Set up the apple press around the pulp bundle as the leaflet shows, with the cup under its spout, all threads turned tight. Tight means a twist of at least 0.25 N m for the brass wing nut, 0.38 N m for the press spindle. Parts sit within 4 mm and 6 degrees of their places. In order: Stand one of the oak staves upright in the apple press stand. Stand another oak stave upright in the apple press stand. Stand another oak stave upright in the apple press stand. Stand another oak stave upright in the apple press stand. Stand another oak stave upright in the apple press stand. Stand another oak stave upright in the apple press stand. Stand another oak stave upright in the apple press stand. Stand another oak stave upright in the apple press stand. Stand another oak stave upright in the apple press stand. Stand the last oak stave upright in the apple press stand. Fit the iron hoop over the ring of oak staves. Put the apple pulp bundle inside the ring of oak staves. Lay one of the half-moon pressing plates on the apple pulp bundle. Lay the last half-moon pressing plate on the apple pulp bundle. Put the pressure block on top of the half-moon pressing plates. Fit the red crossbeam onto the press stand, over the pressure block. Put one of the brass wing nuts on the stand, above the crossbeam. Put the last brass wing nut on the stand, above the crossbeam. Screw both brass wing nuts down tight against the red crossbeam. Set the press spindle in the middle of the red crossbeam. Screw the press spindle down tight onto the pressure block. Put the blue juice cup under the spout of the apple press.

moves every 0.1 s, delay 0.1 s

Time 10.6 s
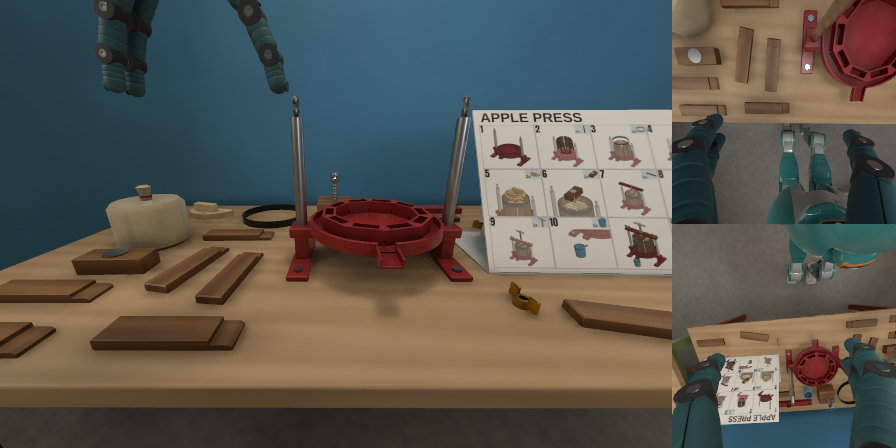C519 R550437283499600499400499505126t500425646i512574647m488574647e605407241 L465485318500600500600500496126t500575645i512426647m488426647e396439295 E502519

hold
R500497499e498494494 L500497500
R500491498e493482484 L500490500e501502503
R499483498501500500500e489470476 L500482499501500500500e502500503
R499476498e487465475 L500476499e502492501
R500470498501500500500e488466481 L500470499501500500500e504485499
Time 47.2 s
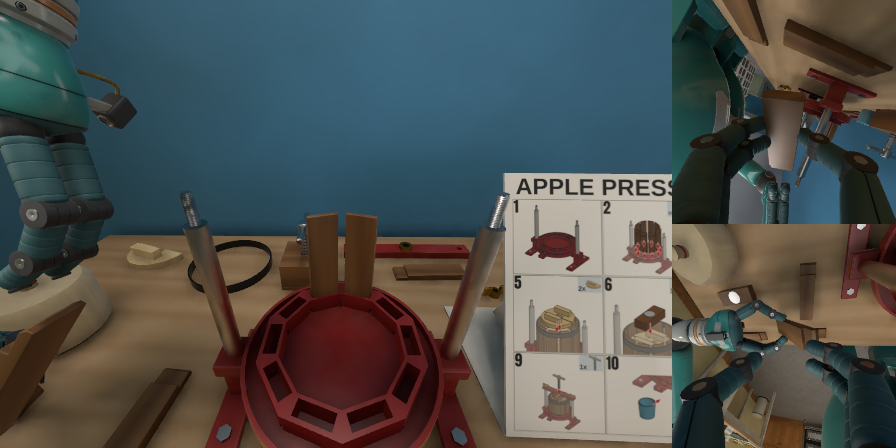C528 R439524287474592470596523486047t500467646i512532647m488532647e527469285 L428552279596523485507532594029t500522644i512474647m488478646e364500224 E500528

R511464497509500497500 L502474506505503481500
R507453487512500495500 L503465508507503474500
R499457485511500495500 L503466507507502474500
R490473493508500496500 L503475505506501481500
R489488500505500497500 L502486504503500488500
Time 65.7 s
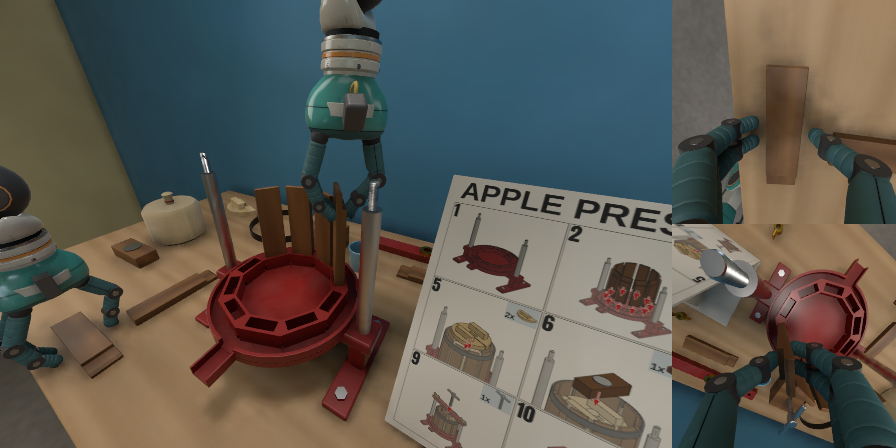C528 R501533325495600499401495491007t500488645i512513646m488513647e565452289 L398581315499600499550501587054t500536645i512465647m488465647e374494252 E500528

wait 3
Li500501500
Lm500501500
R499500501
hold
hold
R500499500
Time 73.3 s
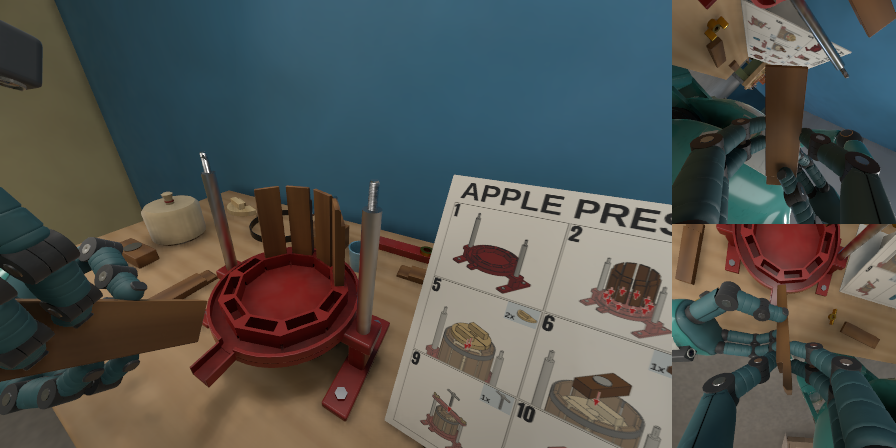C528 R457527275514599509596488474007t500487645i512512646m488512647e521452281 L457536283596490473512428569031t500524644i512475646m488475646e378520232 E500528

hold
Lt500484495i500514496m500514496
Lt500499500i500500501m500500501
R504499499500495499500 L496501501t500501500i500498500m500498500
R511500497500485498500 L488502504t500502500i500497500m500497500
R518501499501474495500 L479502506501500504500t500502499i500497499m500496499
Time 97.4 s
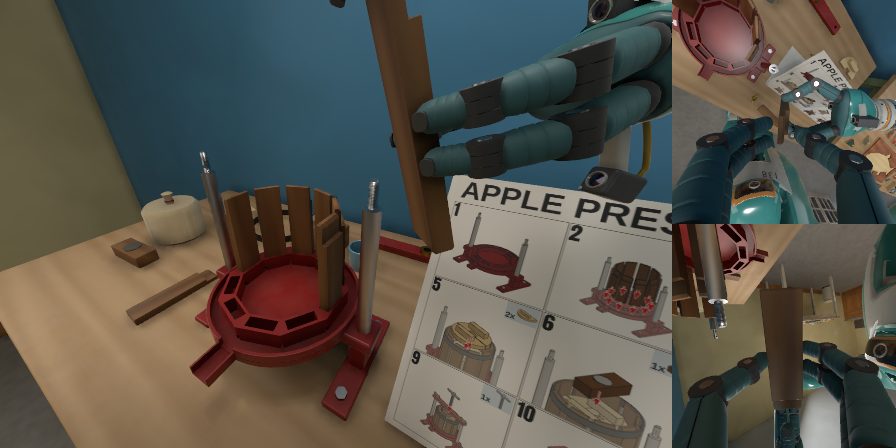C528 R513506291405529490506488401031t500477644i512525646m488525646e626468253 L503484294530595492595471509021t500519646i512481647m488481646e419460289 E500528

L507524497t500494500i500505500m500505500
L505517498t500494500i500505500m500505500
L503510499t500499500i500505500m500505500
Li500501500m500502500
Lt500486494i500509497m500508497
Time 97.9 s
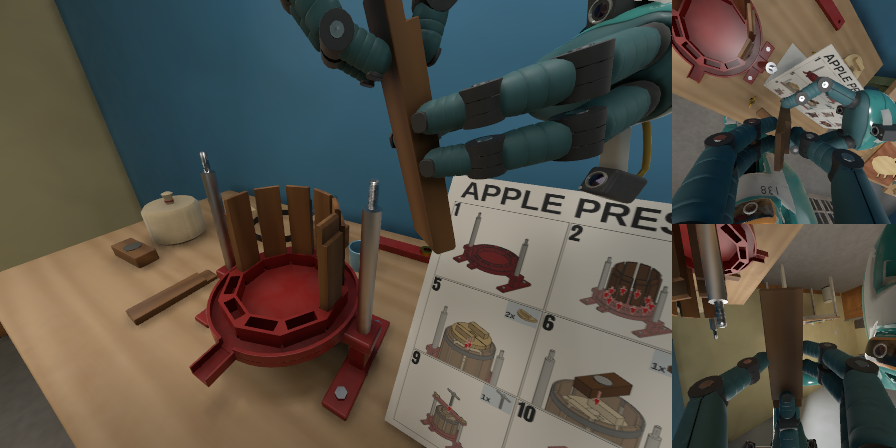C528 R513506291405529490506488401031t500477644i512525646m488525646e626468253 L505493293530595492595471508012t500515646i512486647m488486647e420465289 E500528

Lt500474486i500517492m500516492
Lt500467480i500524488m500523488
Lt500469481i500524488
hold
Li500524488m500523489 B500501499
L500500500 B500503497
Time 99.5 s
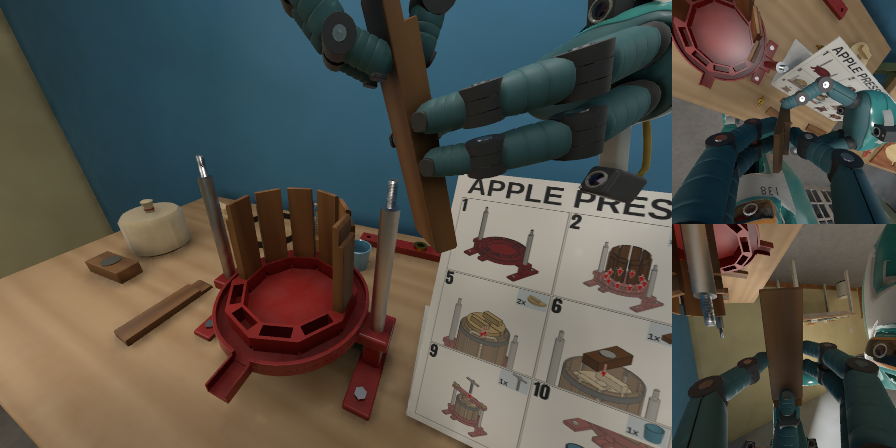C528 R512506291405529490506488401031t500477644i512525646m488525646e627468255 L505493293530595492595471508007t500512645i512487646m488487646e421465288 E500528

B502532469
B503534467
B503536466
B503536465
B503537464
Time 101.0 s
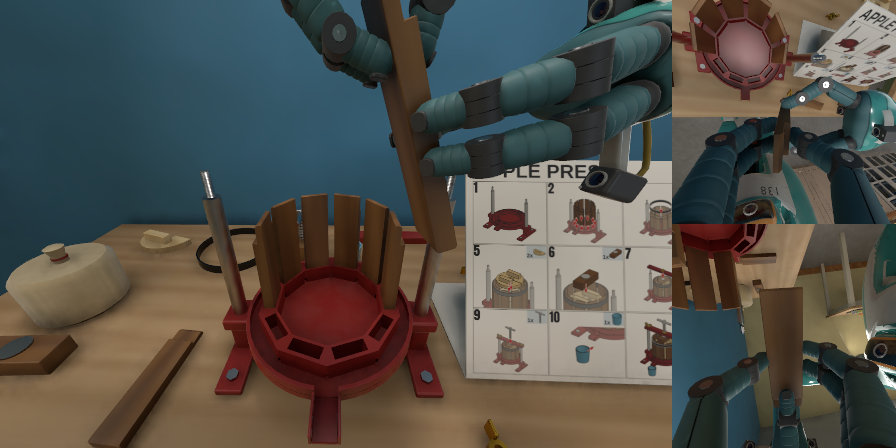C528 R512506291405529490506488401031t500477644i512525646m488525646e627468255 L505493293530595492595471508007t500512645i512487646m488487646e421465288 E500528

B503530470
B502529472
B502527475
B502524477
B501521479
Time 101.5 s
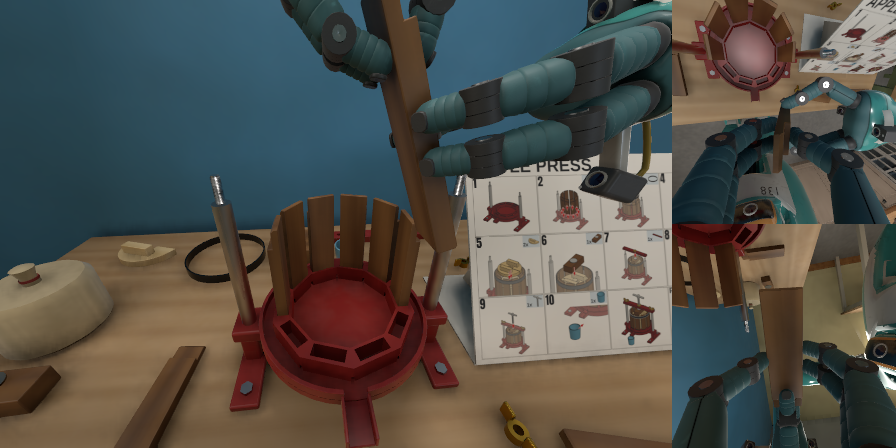C528 R512506291405530490506488401031t500477644i512525646m488525646e627468254 L505493293530595492595471508007t500512645i512487646m488487646e421465288 E500528

B501518482
B501516485
B501513488
B500510490
B500506493
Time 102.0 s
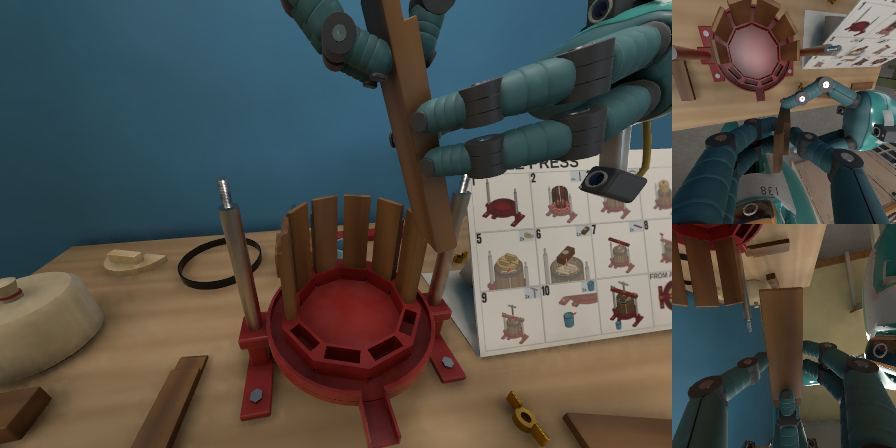C528 R512506291405530490506488401031t500477644i512525646m488525646e627468254 L505493293530595492595471508007t500512645i512487646m488487646e420465289 E500528

B500503497
Rt500529487i500474490m500474490 Lt500471482i500525487m500524488
hold
hold
Rt500522491i500480493m500480493
R501500500500499500500t500508498i500493499m500493499 L500501500501502500500
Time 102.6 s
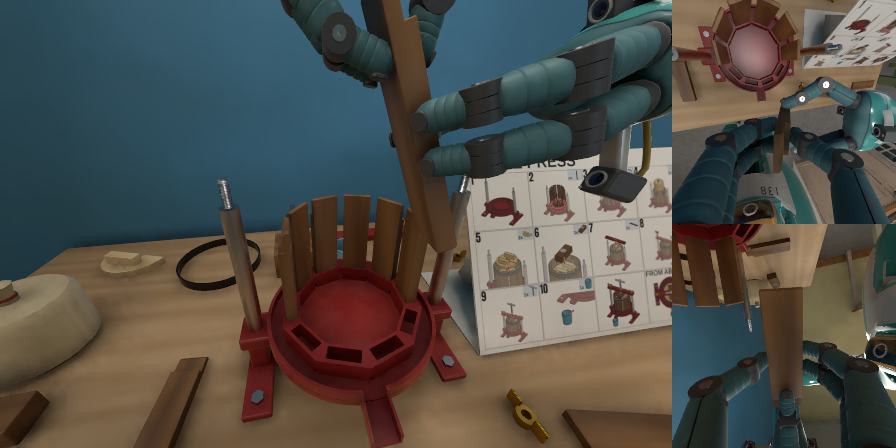C528 R512506291405530490506488401031t500476644i512525646m488525646e626468253 L505493293530595492595471508007t500512645i512487646m488487646e420465289 E500528

R509497501t500499500i500501500m500501500 L498506501504511500500
R518495502500500500500t500498500i500502500m500502500 L496512503507521501500
R527499501500501497500t500498500i500503500m500503500 L494518504511532502500
R535507500500501492500t500490500i500509500m500509500 L493521504513540502500
R541522497501500485500 L492523505513543502500
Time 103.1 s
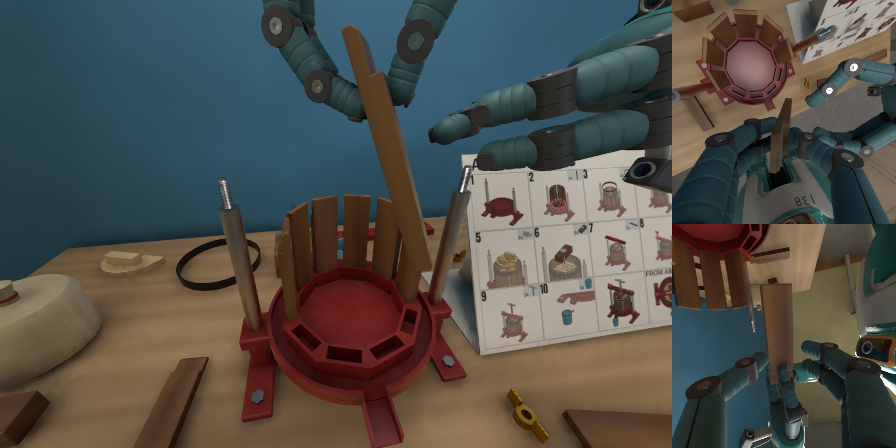C528 R522505291406533491505488401037t500473645i512528646m488528646e629466249 L503499294526596494591474468007t500511645i512487646m488487646e420468289 E500528

R544536494501500479500t500493501 L493523505512544502500
R544542493501501476500 L493523505512545503500
R544542493502501474500 L493522505511545504500
R542540493502500474500t500499500 L493522505510545504500t500472484
R540538493501501475500 L492522505509545504500
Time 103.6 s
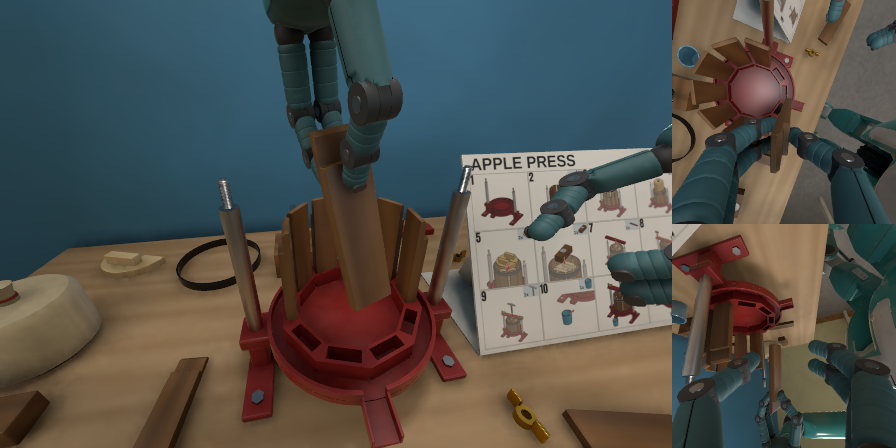C528 R546526288427568493499489401053t500465646i512535646m488535646e633458239 L499512297516599497535492407007t500511645i512487646m488487646e419474289 E500528

R540539493501501475500 L492522505508545504500
R542540494502501474500 L493523505507545505500
R542541493502501474500 L493523505506545505500
R542541493502501475500e498502506 L493522504506543505500
R542543493503501475500 L494517504504534504500
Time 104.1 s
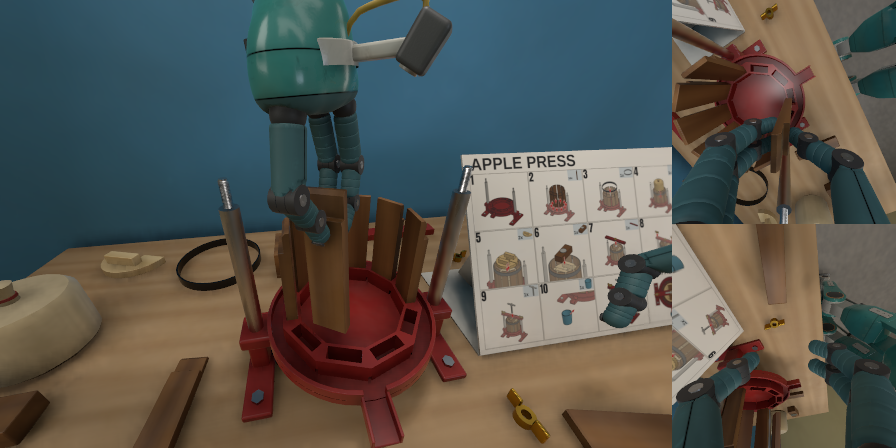C528 R570549283466594496494493400053t500464645i512535646m488535646e633456237 L495525300506600501453504412007t500511645i512487646m488487646e419477288 E500528

R540541494503501476500 L496510502502522503500
R531532495502501481500 L499504501501511502500
R521520497502501487500
R510510498 L500500500
R503503499500500498500
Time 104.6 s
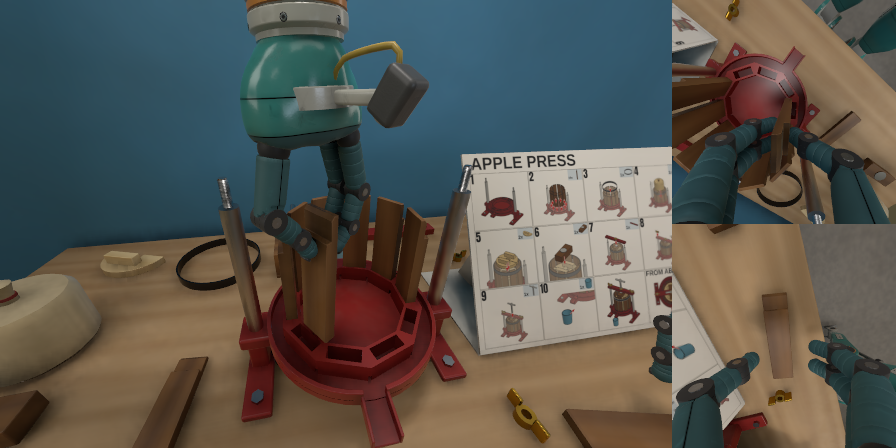C528 R587566281499600500491500400053t500464645i512535646m488535646e632461241 L493529301503600503430504429007t500511645i512487646m488487646e419478288 E500528

hold
hold
R496508502500499500500 L498500500
R493516504500498500500 L495501500500499500500
R492522505500497500500 L494502500
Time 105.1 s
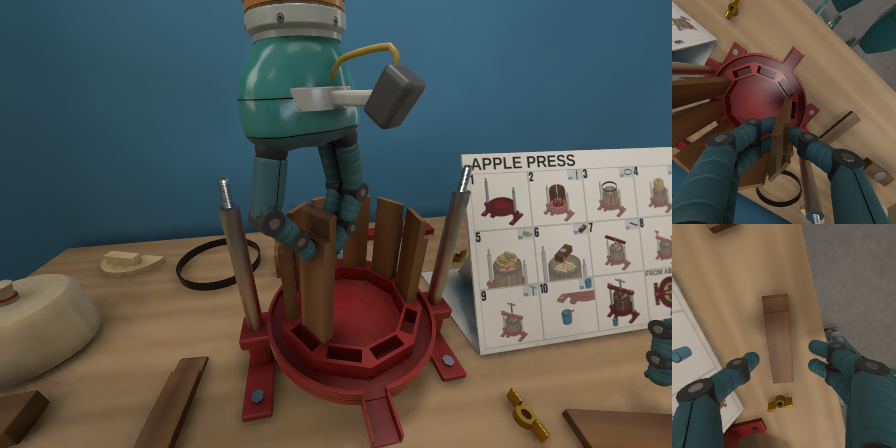C528 R587568281500600499492499400053t500464645i512535646m488535646e632462243 L493529301503600503430504429007t500511645i512487646m488487646e419478288 E500528

R493524505 L494501500500499500500
R495523503500499500500 L495501500500498500500
R498520502 L495502500
R500515500 L497504500
R500509500e497503504 L499507500
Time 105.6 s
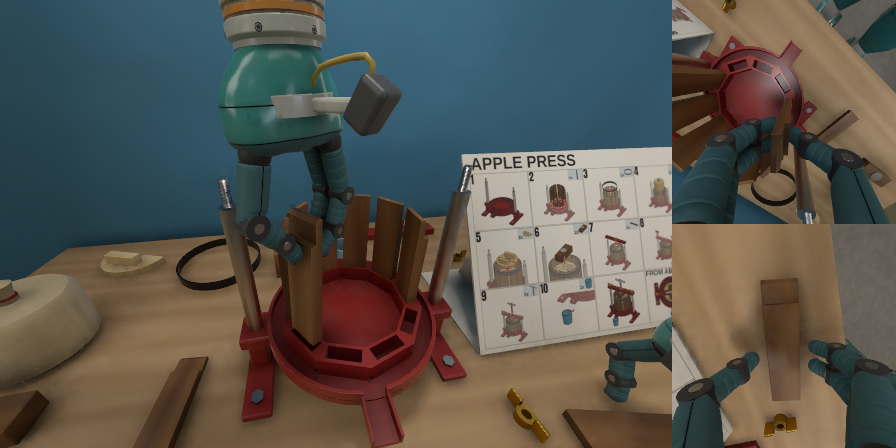C528 R584580283500600499494499400053t500464645i512535646m488535646e629471249 L490530301503600503432504427007t500511645i512487646m488487646e416479287 E500528

R500505500 L500507500
L500506500
L500505499
hold
R500500500i500501501m500501501 Lt500472485i500526486m500525487
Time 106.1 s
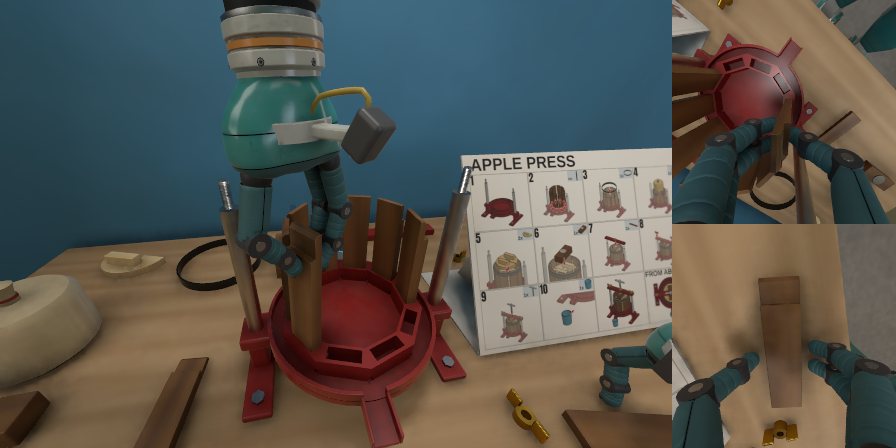C528 R584582283500600499494499400053t500464645i512534646m488534646e628472250 L490533300503600503432504427007t500511645i512487646m488487646e415481287 E500528

hold
Rt500504500i500497501m500497501
Rt500512500i500488500m500488500 L499502500501500499500
Rt500512500i500488500m500488500 L499505499
Ri500491500m500492500 L498508498501500498500
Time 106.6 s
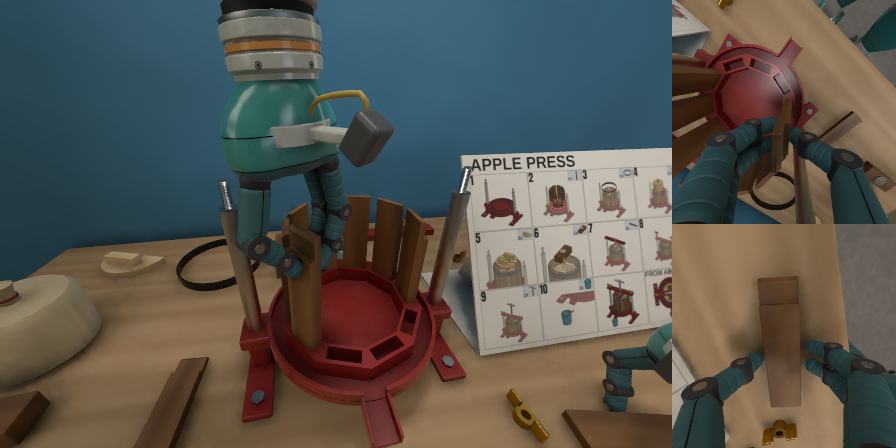C528 R584582283500600499494499400040t500471646i512529647m488529647e628472250 L489534300503600503432505427007t500512645i512487646m488487646e415481287 E500528

Rt500508498i500494498m500494498 L498509498502500498500
Rt500520492i500485495m500485495 L498508499
Rt500530486i500476491m500476491 L499505500501500499500
Rt500531485i500476491m500475491 L500502500
Rt500531485i500474490m500474490
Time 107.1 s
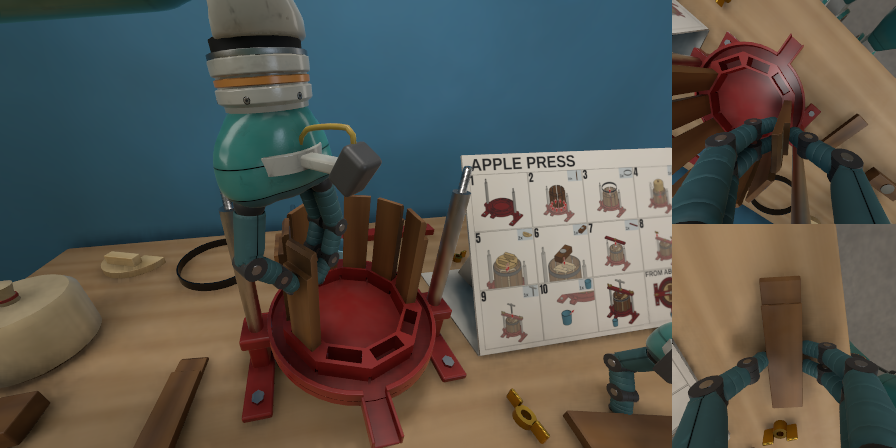C528 R584582283500600499494499400032t500476645i512525646m488525646e628472250 L489538300506600506432508427007t500512645i512487646m488487646e412483285 E500528

L500501500
Rt500530486 L500501500
R500499500 Lt500478489i500520490m500519491
R500493500 Lt500492497i500507497m500507497
R500485501500501501500 L500500500t500501500i500499500m500499500
R499477504498510506500 L499492499t500502500i500498500m500498500
R499473507496520510500 L499483499t500503500i500498500m500497500
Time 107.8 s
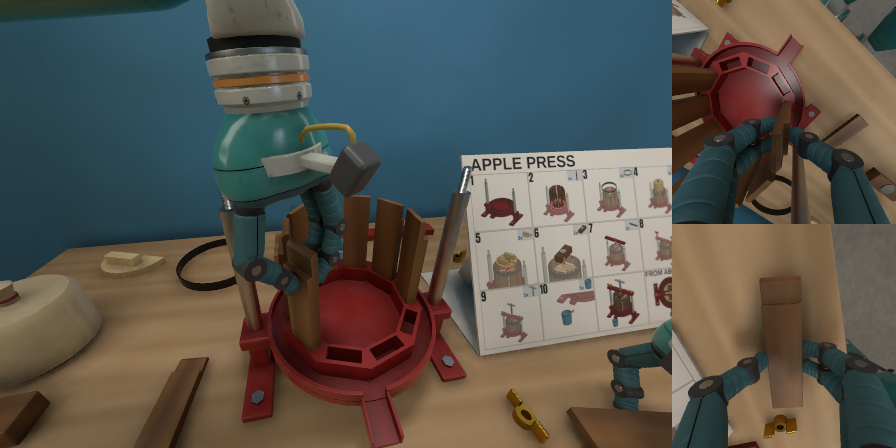C528 R584579283499600499494499400031t500476644i512525646m488525646e628470249 L489538300506600506432508427010t500513645i512486647m488486646e412483285 E500528

R499471509494529514500 L501472501500497499500t500504500i500497500m500497500
R498471511491534517500 L506466505500492499500t500513500i500489500m500489500
R497470512487536518500 L521460515501477498500t500518500i500484500m500484500
R497470513485536518500 L537457522502463497500t500514500i500487500m500487500
R498473512482534517500 L545462517502457495500m500493500
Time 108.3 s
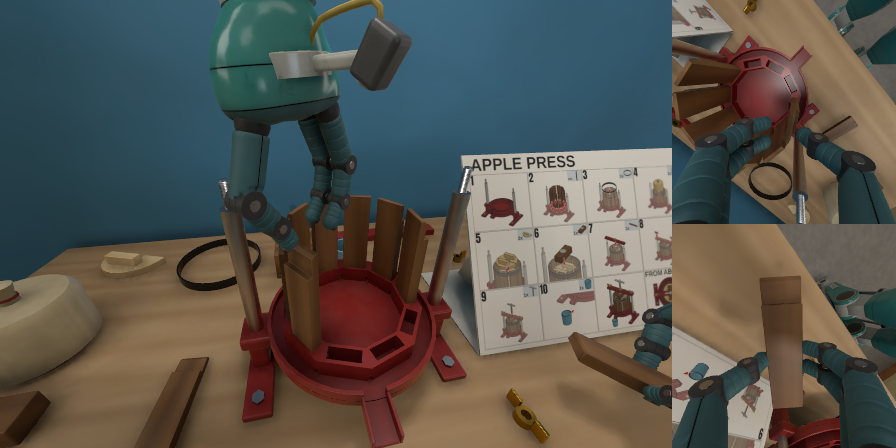C528 R583563288471595493445478419031t500476644i512525646m488525646e632463241 L493522303507599508446510417033t500526646i512475647m488475647e417475288 E500528

R498476510479533517500 L545469507502456494500
R497476510477532516500 L543473501502456493500
R497475510475531515500 L545473499502455492500
R497475510473528515500e497502508 L547474498501456492500e545473498
R497475511470527515500 L550474496501456491500
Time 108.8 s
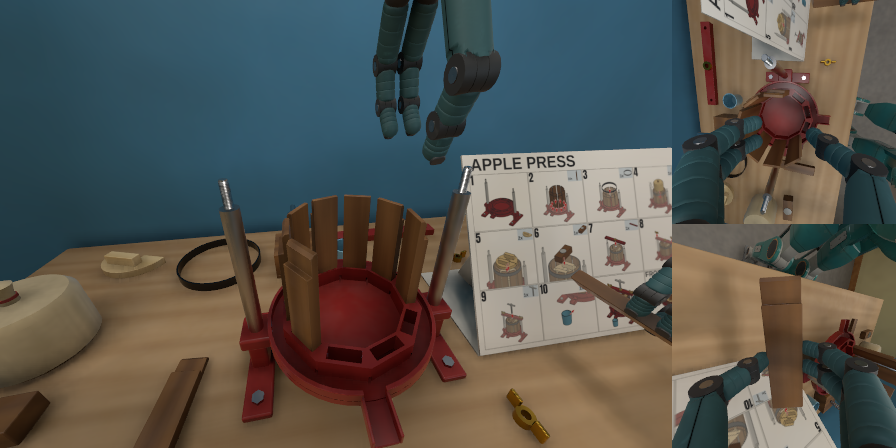C528 R581549294438577487425437482031t500476644i512525646m488525646e633463240 L517504307508598517526514405048t500533646i512468647m488468647e441464291 E500528

R497474512468525514500 L551477494502456489500
R497474510467522513500 L550482493502457488500
R496474510466519513500 L551487492501457488500
R496474511464517513500 L553492490501457487500
R496474512462515513500 L556499488501457486500
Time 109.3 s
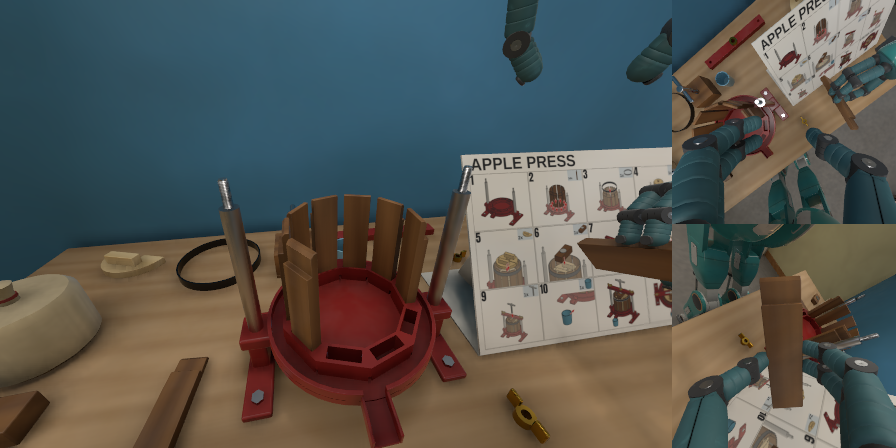C528 R579533300414548482451432555031t500476644i512525646m488525646e630466247 L545492304509596525590503456048t500533646i512468647m488468647e468453285 E500528

R496475511463512512500 L554505487501459486500
R497481508471508509500 L542508488501469489500
R498488505482505506500 L526507492501480492500
R498494502491502503500 L512504496501490495500
hold
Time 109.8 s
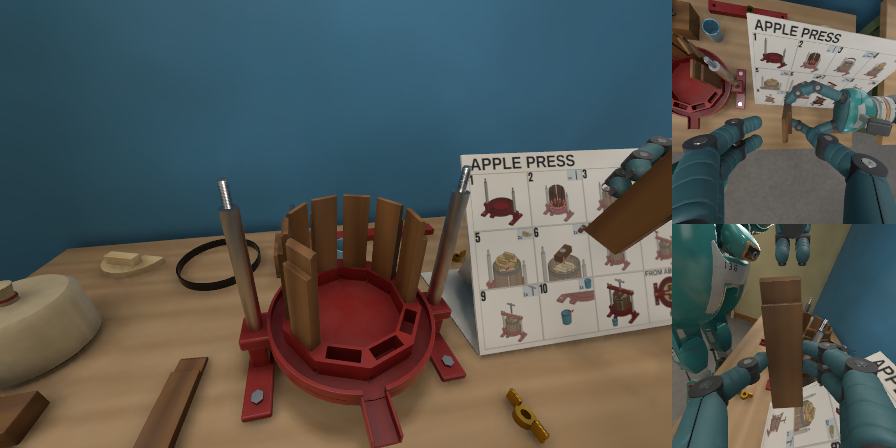C528 R577521306404520481476469592031t500476644i512525646m488525646e626471253 L570494298510594532597484519048t500533646i512468647m488468647e491452271 E500528

R500500500500500501500
hold
R500500500500500500500
hold
L500501501t500495500i500505500m500504500
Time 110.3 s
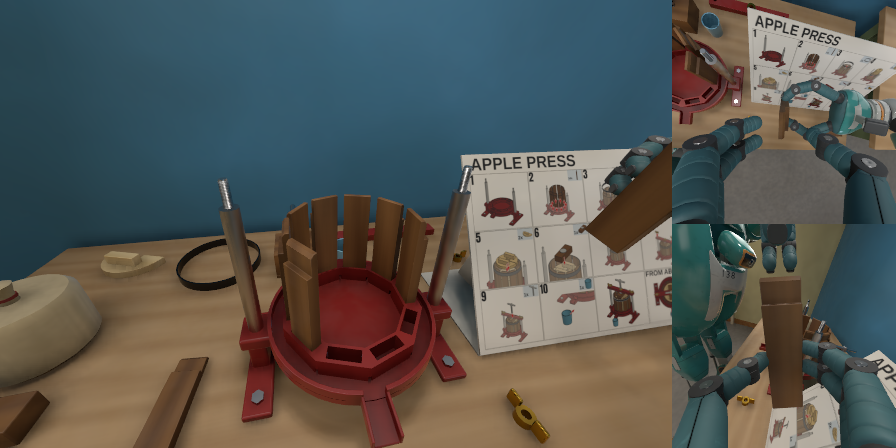C528 R577521306403518481476471593031t500476644i512525646m488525646e626471253 L571494298510594533596482521048t500533646i512468647m488468647e492453271 E500528

L500505502m500505500
L501510503t500495500i500505500m500505500
L502515505500499499500t500495500i500506500m500505500
L502519507t500494500i500506500m500505500
L502520507t500494500i500506500m500505500
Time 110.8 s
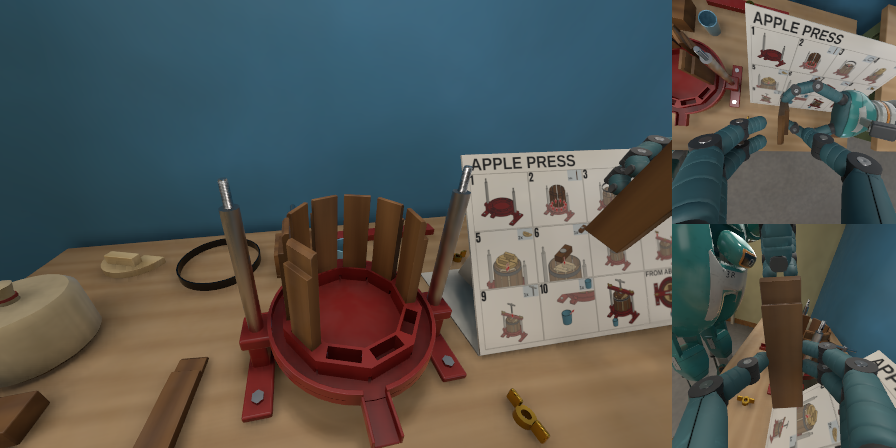C528 R576521306403518481476471593031t500476644i512525646m488525646e626471253 L571498299511594533596481522036t500527646i512474647m488474647e492455271 E500528

L502518506t500494500i500506500m500505500
L501514505t500494500i500506500m500505500
L501509503t500495500i500506500m500505500
L500505502t500495500i500506500m500505500
Lt500495500i500506500m500505500
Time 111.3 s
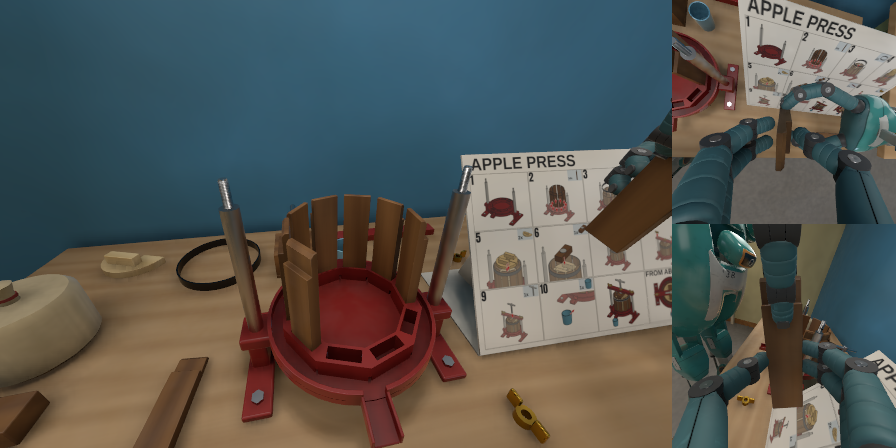C528 R576521306404518481476471593031t500476644i512525646m488525646e626471253 L572507302511594533596481522019t500518646i512483647m488481647e493459271 E500528

L500500500t500495500i500506500m500505500
Lt500499500i500501500m500505500
Li500501499m500505500
Lt500492497i500507497m500504498
Lt500480490i500516493m500512494
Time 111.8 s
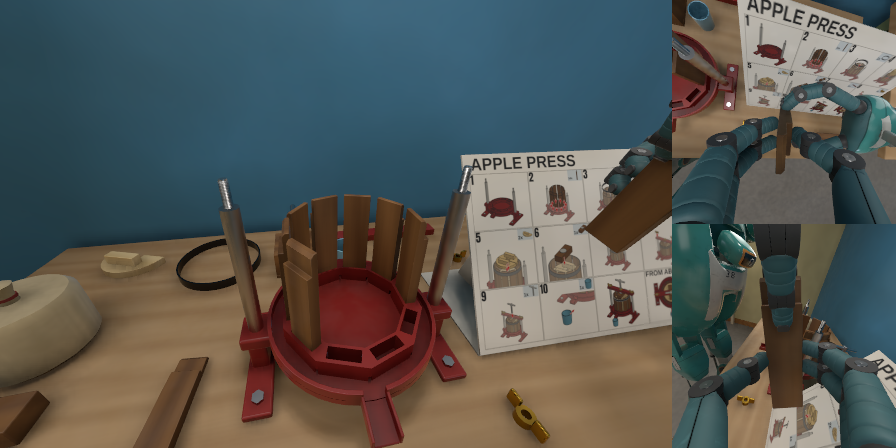C528 R576521306403518481476471593031t500476644i512525646m488525646e626471253 L572508303511594533596481522012t500516646i512487647m488487647e493460271 E500528

Lt500470483i500524489m500520490
Rt500523491i500480493m500480493 Lt500468481i500526487m500524488
Rt500508498i500493499m500493499
R501500500500499500500t500499500i500501500m500501500 L498500500500501500500i500526487
R508499502t500498500i500502500m500502500 L485505501498505503500
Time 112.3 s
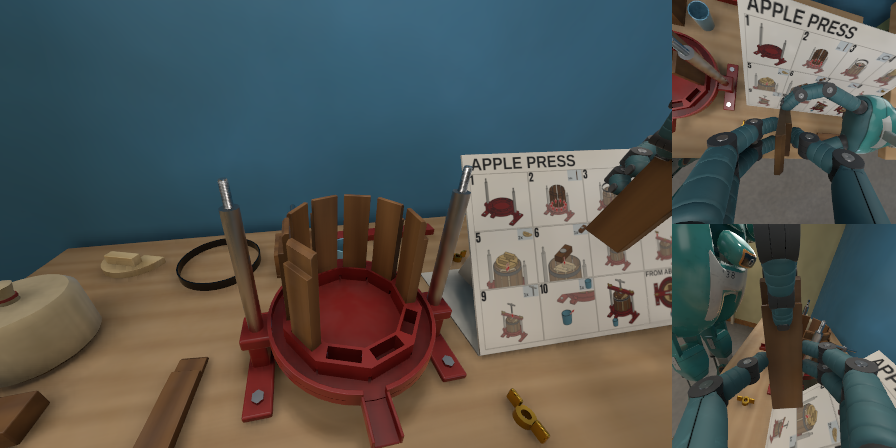C528 R576521306403518481476471593032t500476645i512525646m488525646e626471253 L572508303511594533596481522007t500512645i512488647m488488646e493460271 E500528

R517498503500501499500t500498500i500503500m500503500 L470512503496510506500e475511520
R527500504500501496500t500494500i500506500m500506500 L456518505493516509500e464515526
R535506502499501491500t500491500i500508500m500508500 L447521505491520511500e457516526
R541520498499502481500 L443523505491522511500
R546532493499502472500t500495500 L443523504490522510500
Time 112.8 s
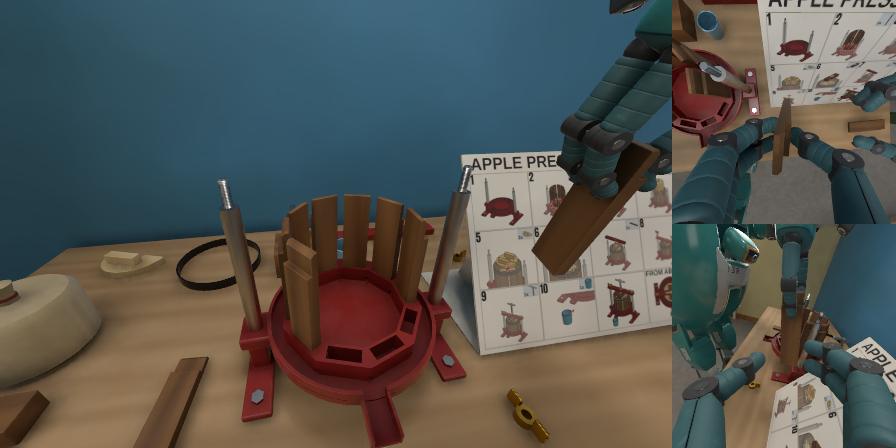C528 R588522307405525481475473593045t500469645i512531647m488531646e626472254 L553515304505597523600494500007t500512645i512488647m488488646e477466282 E500528

R546535491499503468500 L442524504489522510500
R543534491500505467500 L444523505489522509500
R541533492501506466500e508475485 L457517504491517506500
R541534492501506466500 L472511502494510504500
R542534491501507467500 L487505500497505502500
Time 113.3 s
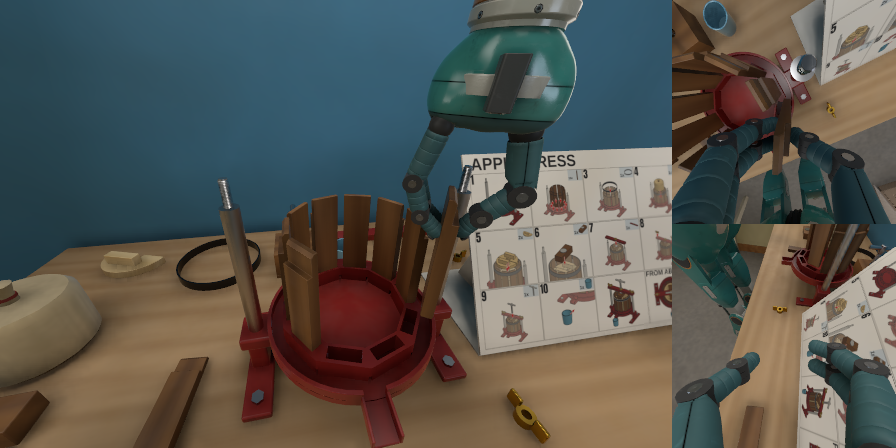C528 R613541302433573487472491595053t500464645i512535647m488535646e629463248 L524527306496600505592506462007t500512645i512488647m488488646e454473290 E500528

R542535491502507468500
R543537491504508468500
R542536492505508469500
R532527494504506476500
R520518496503504484500
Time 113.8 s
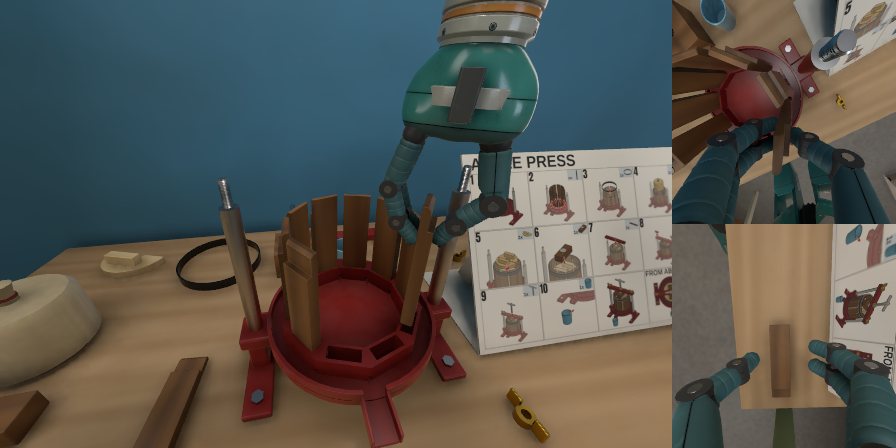C528 R637561298485599497483501599053t500464645i512535647m488535646e631457242 L521529306494600502590506457007t500512645i512488647m488488646e452474290 E500528

R509509498502502492500
hold
hold
hold
R501508501499499500500 L501502500
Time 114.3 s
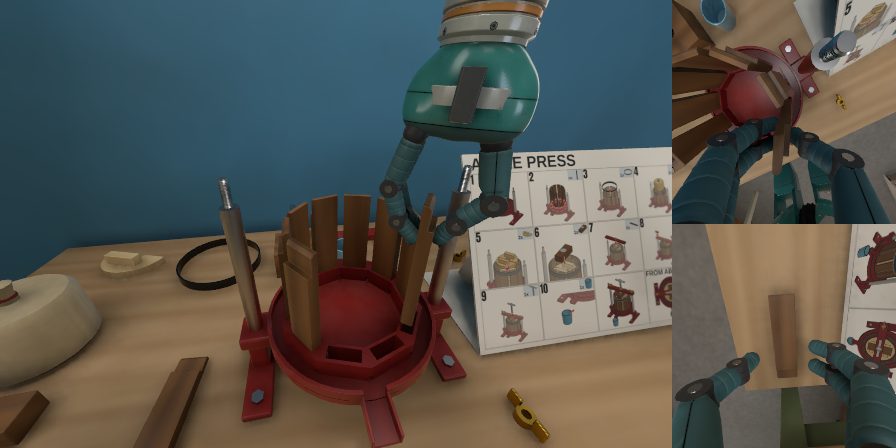C528 R643566296500600500487500599053t500464645i512535647m488535646e631457242 L521528306494600502590506457007t500512645i512488647m488488646e452474290 E500528

R501517501 L502505501
R501523501 L502508501
R502525501500499500500 L501509500
R501524500 L500508499
R500521500 L499507500
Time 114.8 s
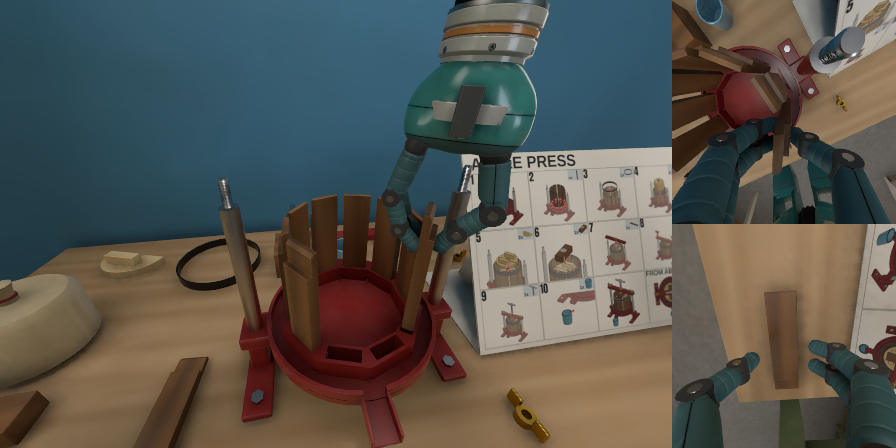C528 R644575297500600499485501599053t500464645i512535647m488535646e630463246 L521531306494600502590506457007t500512645i512488647m488488646e452475290 E500528

R500514500
R500509500 L500501500
R500504500
hold
Lt500470483m500524487
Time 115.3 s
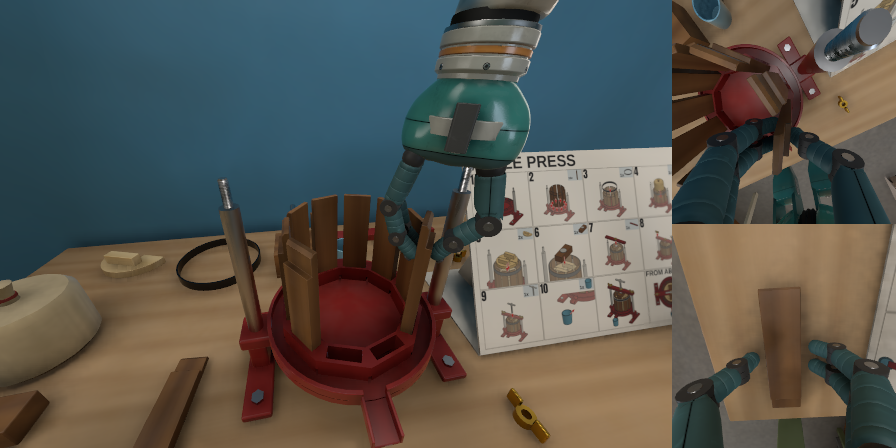C528 R644582297500600499485501599053t500464645i512535646m488535646e629468249 L521533306494600502590506458007t500512645i512488647m488488646e452476290 E500528

hold
Rt500504500i500496500m500496500
Rt500511500i500488500m500488500 L500503500
Rt500511500 L500506500
Rt500511500i500488500m500489500 L499508500501501499500
Rt500506499i500495499m500495499 L499509499
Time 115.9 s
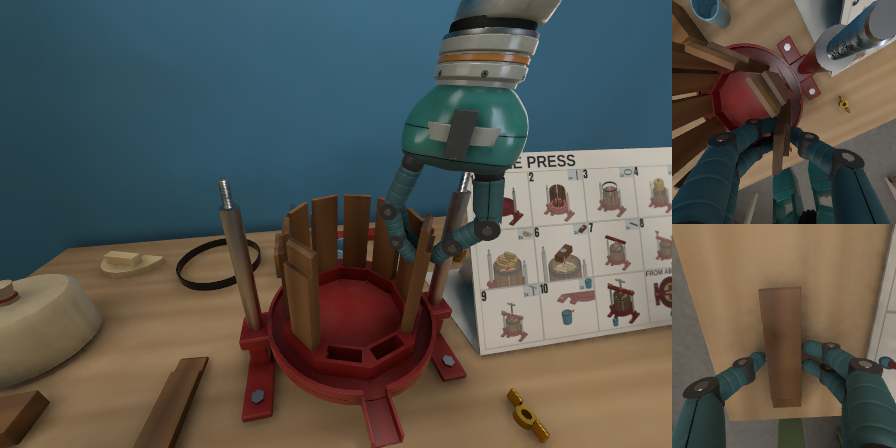C528 R644582297500600499485501599037t500473645i512527647m488526647e629468249 L521535306494600502590506457007t500512645i512488647m488488646e452477290 E500528

Rt500518494i500488496m500486496 L499508500
Rt500529486i500479491m500477491 L500505500500500499500
Rt500530485i500477491m500476490 L500502500
Rt500532485i500475491m500474490
Rt500531486
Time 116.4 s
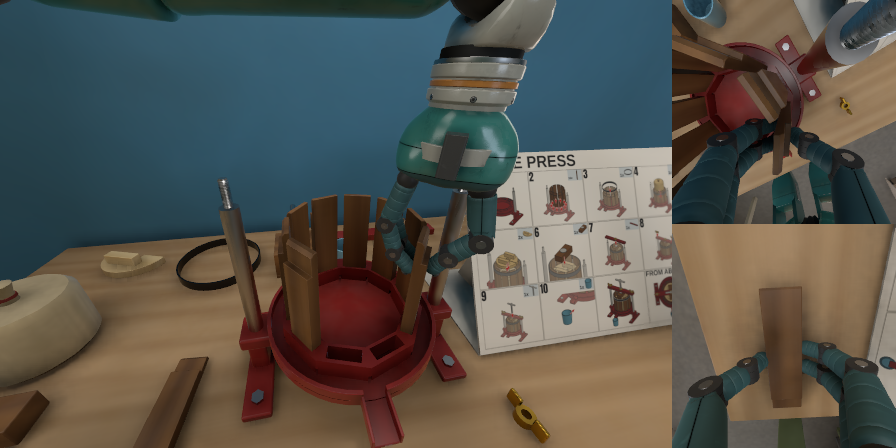C528 R644582297500600499485501599031t500476644i512525646m488525646e629468249 L521538306496600503590505457007t500512645i512488647m488488646e451479290 E500528

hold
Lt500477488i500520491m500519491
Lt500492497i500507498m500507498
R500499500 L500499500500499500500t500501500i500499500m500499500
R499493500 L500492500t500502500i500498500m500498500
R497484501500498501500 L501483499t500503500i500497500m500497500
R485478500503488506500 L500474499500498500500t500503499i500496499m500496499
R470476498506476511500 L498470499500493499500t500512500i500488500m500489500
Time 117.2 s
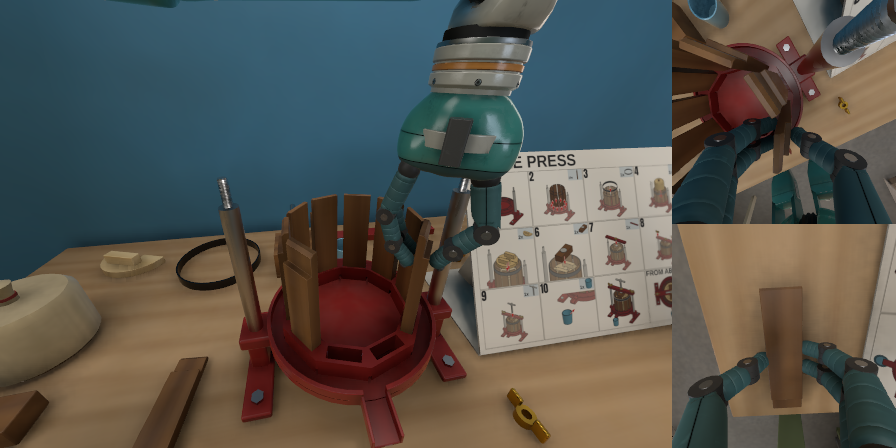C528 R643579297499600499484501599031t500476644i512525646m488525646e629466248 L521534306496600503590505458013t500515645i512485647m488485647e451477290 E500528

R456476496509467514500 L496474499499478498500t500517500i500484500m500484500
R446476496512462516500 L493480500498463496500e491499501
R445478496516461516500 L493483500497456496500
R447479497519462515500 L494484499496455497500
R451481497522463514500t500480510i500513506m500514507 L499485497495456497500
